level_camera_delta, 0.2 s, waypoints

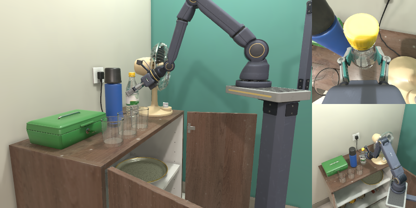R -123 136 1041, -81 57 13, 15 0 99, 61. Camera 1080, 0 18 98, 100 0 0

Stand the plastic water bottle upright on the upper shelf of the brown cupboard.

R512497492500496500496
